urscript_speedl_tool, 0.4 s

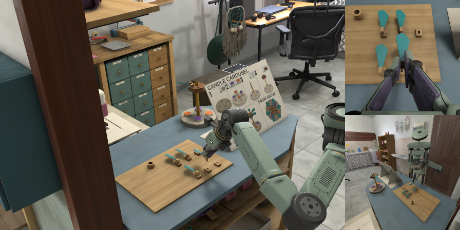R 72 788 1182, -37 81 45, 78 0 63, 7. Base. Camera 883, -3 46 89, 100 7 0

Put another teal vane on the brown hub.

speedl(in_tool([0.222, 0.042, 0.040, -0.14, 0.01, 0.16]), a=5)
rq_move(255)
set_base([0.000, 0.000, 0.000])
